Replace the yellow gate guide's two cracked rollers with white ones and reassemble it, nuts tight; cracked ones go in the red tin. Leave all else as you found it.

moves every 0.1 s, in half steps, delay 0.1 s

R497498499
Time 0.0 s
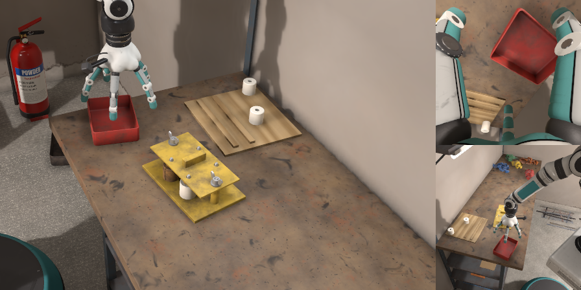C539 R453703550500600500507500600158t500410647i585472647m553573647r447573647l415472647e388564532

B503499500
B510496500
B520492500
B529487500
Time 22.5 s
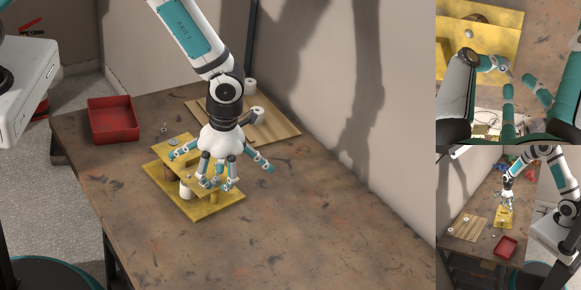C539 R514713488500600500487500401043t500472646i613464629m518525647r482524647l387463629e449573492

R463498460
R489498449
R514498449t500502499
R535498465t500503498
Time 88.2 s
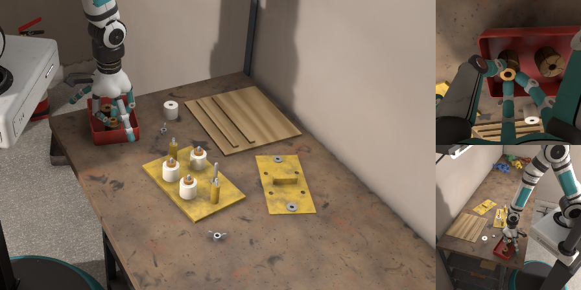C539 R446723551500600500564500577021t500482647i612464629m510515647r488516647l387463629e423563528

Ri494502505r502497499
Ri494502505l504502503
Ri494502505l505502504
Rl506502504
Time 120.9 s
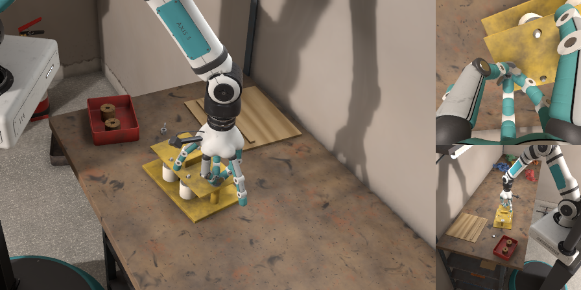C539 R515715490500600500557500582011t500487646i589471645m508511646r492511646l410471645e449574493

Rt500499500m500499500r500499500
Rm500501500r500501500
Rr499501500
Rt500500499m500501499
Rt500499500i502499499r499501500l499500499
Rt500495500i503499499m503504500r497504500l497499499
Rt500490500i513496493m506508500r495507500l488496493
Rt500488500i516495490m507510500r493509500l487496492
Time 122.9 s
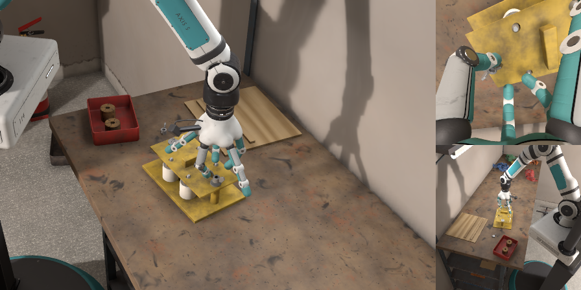C539 R514713498500600500561500579044t500470646i609465633m518524647r483524646l387464629e448572496

R546498516502512499500
R548498492502512499500
R542498469500512500500
R525498454499512498500t500503499
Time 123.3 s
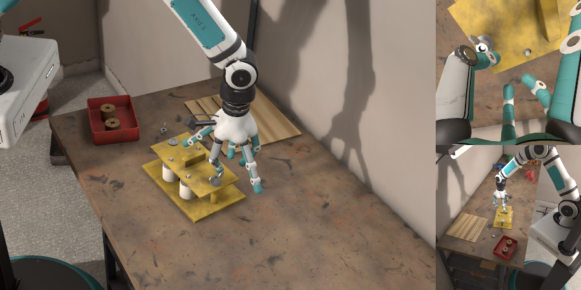C539 R523713500499600500568500573045t500469647i609465633m518524647r483524646l387464629e452576498

R501498445499512498500t500502500
R475500451500512500500t500500501
R456500470500512500500t500498501
R449500494500512500500t500496502
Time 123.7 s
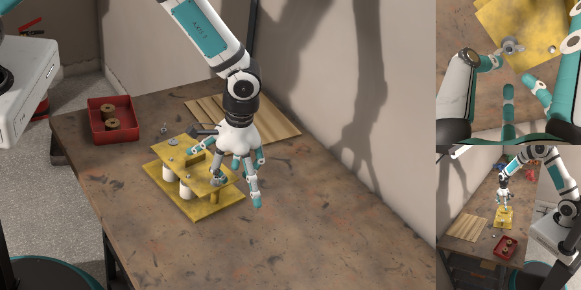C539 R521713490500600500575500566041t500474645i609465633m518524647r483524646l387464629e451576493

R455500517500512500500t500495502
R472500535500512500500t500495502
R493498547500512500500t500496501
R517498543500512500500t500498500
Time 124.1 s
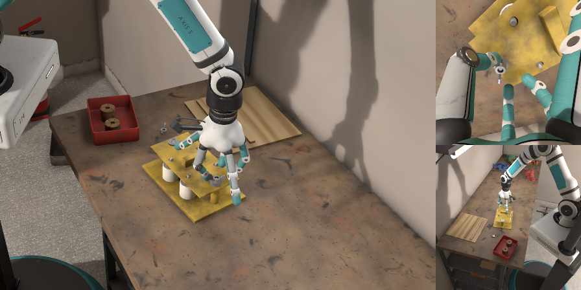C539 R515713495500600500580500560045t500469648i609465633m518524647r483524646l387464629e449573494

R539498527502512499500
R548500505502512499500t500502499
R549498482502514499500t500504498
R533498461500512500500t500505498
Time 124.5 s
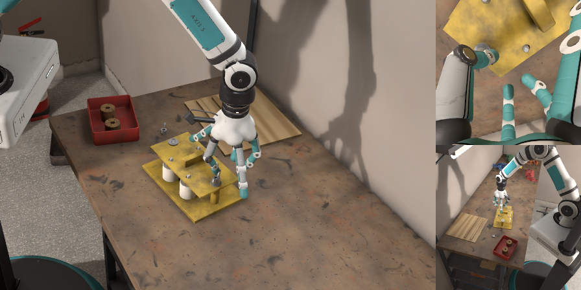C539 R523713499499600500585501552047t500465648i609465633m518524647r483524646l387464629e452576497

R514498447499512498500t500505498
R490498446499512498500t500503499
R466498456500512500500t500501500
R453500478500512500500t500499501
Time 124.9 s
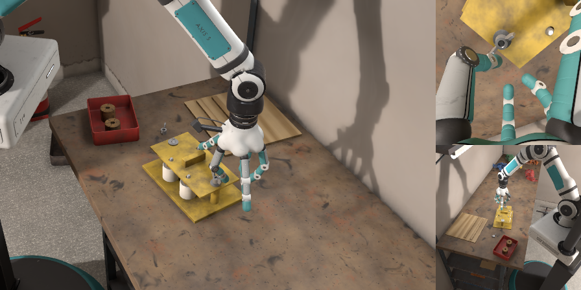C539 R525713490500600500590500543042t500473645i609465633m518524647r483524646l387464629e454578493

R448500503500512500500t500497502
R460500524500512500500t500495502
R478500541500512500500t500495502
R503498546500512500500
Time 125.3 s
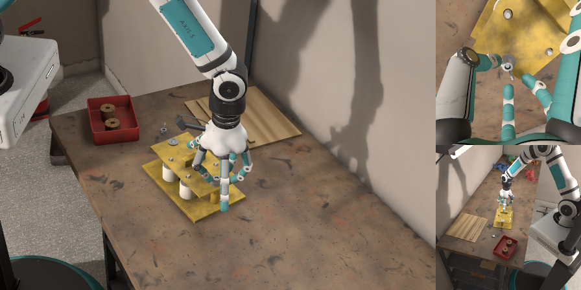C539 R516713491500600500594500535043t500471646i609465633m518524647r483524646l387464629e449574493

R528498539500512500500t500498501
R542500520500512500500
R549500494502512499500
R541498471502512499500t500503499
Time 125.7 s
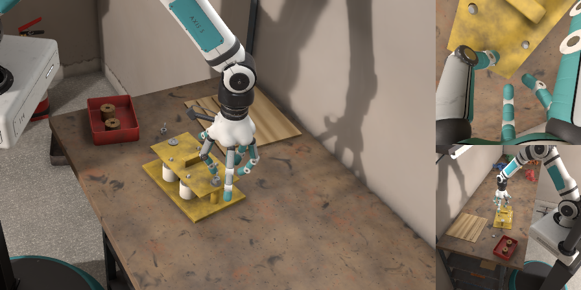C539 R522713498499600499596501527047t500466648i609465633m518524647r483524646l387464629e452576497

R526498453501512497500t500504498
R503498446499512498500t500505498
R478498448499512498500t500504499
R459498465500512500500
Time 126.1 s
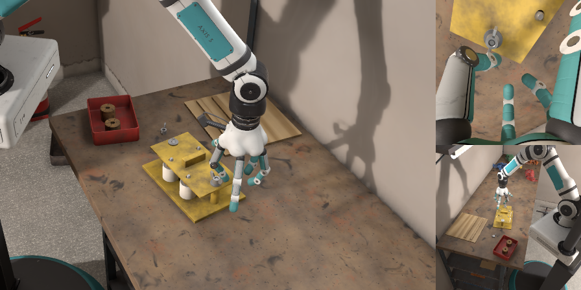C539 R527713489500600500598500517043t500472646i609465633m518524647r483524646l387464629e454579493

R449498487500512500500
R453500511500512500500t500497501
R465500533500512500500t500495501
R487500544500512500500t500494502
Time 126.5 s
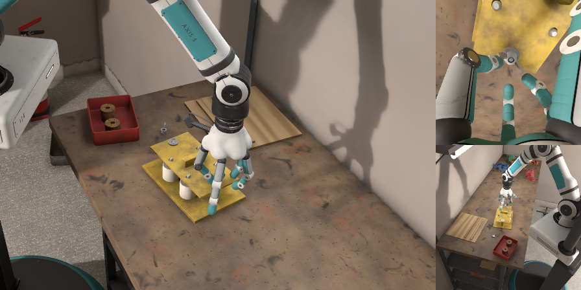C539 R518713488500600500600500508041t500474645i609465633m518524647r483524646l387464629e450575491

R513500544500512500500
R534500531500512500500t500497501
R545498508500512500500
R546498485502512499500t500502500
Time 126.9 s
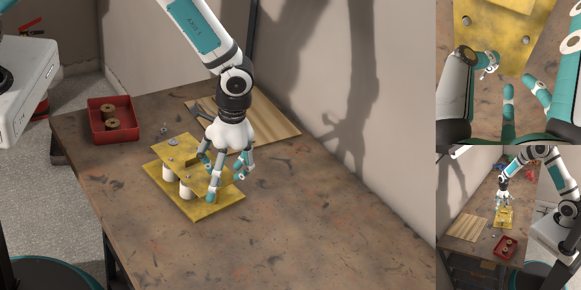C539 R521714496500600499600500499046t500466648i609465633m518524647r483524646l387464629e451576495

R535498461502512499500
R514498449500512500500t500505498
R492498446499512498500t500506498
R468498456499512498500
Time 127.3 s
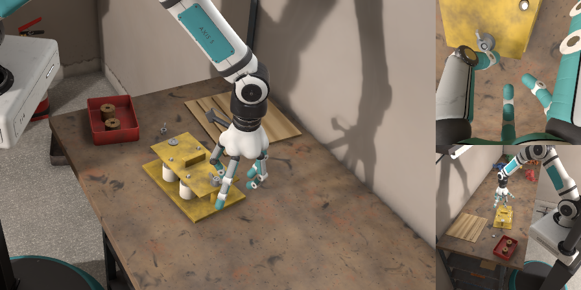C539 R528714488500600500600500490045t500469647i609465633m518524647r483524646l387464629e455579492

R451498472500512500500
R447500499500512500500
R455500522500512500500
R475500538500512500500t500496501
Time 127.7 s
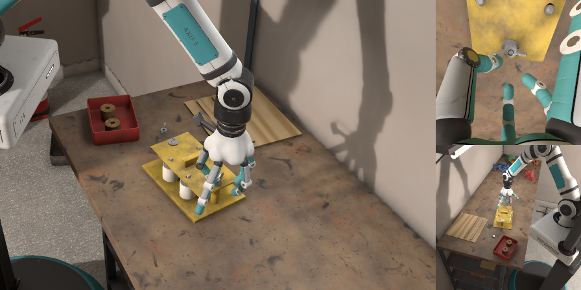C539 R519714485500600500598500481041t500474645i609465633m518524647r483524646l387464629e451575490

R500498544500512500500
R517498537500508500500t500496501
R525498523500504500500t500497501
R522498509
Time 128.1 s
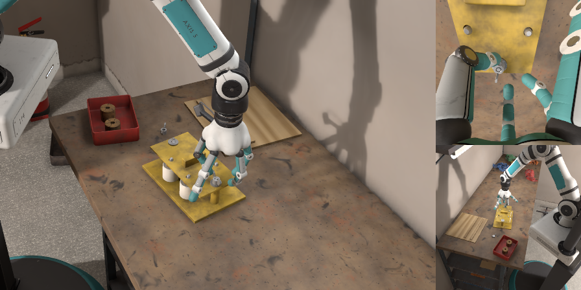C539 R519714493500600500597500474045t500469647i609465633m518524647r483524646l387464629e450575494

hold
R496498495t500504499
R480498485502502499500t500505499
R470502480500504500500t500505499
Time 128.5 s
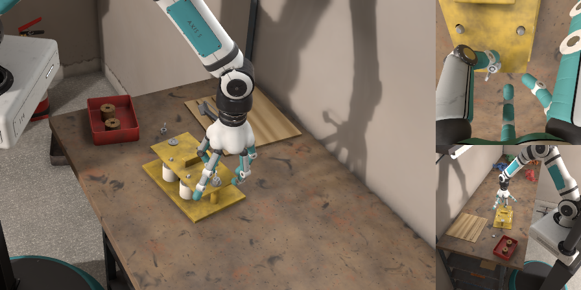C539 R520714493500600500596500474046t500467647i609465633m518524647r483524646l387464629e452576494

R467512484500504500500
R476514491t500501500
R488506496t500499500
Rt500499500
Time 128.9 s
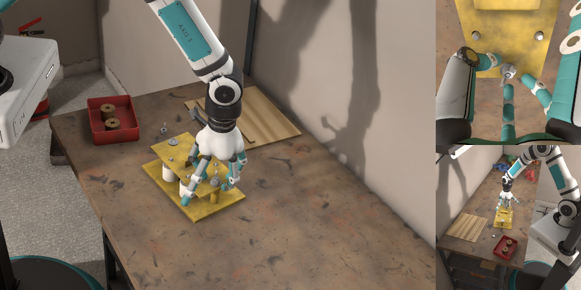C539 R515716490500600500596500472044t500471647i609465633m518524647r483524646l387464629e450574493

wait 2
Rt500504500m498497500r501498500
Rt500505500m497496500r502497500
Rt500505500m497496500
Rt500505500m497496500r502497501
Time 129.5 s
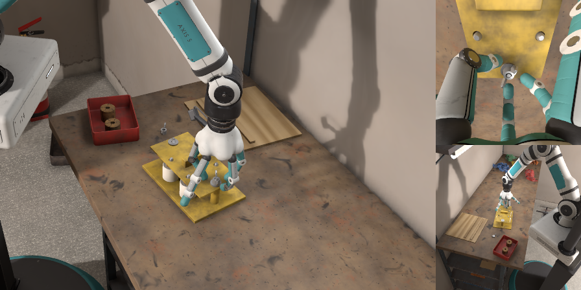C539 R515716490500600500596500472038t500474647i609465633m516521647r484523646l387464629e450574493

Rt500505500m497496500r502497501
Rt500505500m497496500r503496500
Rt500505500m497496500r503495500
Rt500505500m497496500r503495500
